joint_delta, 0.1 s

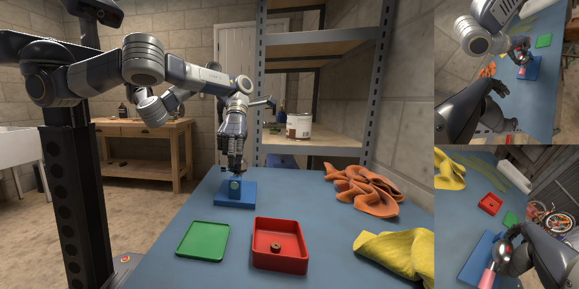R joints 4 99 -109 51 84 -108 135, 585 -142 106, 0 0 -100, -6 -100 0, 63, tips 15 8 125, 23 86 126, 7 86 126, -10 40 66, -21 39 60. L joints -47 77 61 95 -38 -110 -68, 521 80 182, 0 0 -100, -71 70 0, 55, tips 15 -12 124, 24 -82 125, 6 -82 126, -10 -40 66, -21 -39 59. Torso joints 547. Base. Camera 637 -707 279, -19 96 -21, 98 19 -1

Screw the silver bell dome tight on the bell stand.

R581539499682437617363501t500500500m500500500r500500500l500500500 L500499500500500501500500t500500500i500500500m500500500r500500500l500500500 B500500500
